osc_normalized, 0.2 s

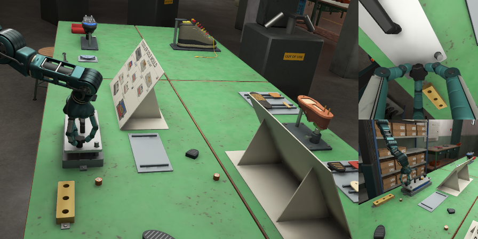R 319 -425 104, 0 -1 -100, -32 -95 0, 36, tips 0 -25 152, 22 13 153, -24 14 153. Base. Camera -485 -1200 746, 80 40 -44, 49 -86 11

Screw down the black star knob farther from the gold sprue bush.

[0.001, 0.000, -0.005, -0.001, -0.001, -0.399, 0.76, 0.000, 0.101, -0.040, -0.086, -0.047, -0.054, 0.123, -0.068, -0.055, 0.000, 0.000, 0.000]
